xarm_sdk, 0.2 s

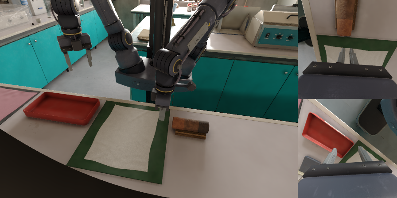R 390 -271 1051, 0 0 -100, -66 75 0, 69. L 494 94 928, 0 0 -100, 100 -1 0, 13. Base. Camera 959 113 1365, -78 -12 -61, -18 98 3
right.set_servo_cartesian([390.4, -270.7, 1051.3, -179.9, -0.2, -138.8])
right.set_gripper_position(533)
left.set_servo_cartesian([493.6, 94.4, 928.2, -179.7, -0.1, 89.3])
left.set_gripper_position(104)
base.move(0.0, 0.0, 0.0)

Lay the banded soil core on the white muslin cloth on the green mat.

right.set_servo_cartesian([389.9, -270.1, 1051.9, -179.9, -0.1, -139.1])
left.set_servo_cartesian([493.9, 95.2, 928.4, -179.8, 0.2, 89.3])
left.set_gripper_position(2)
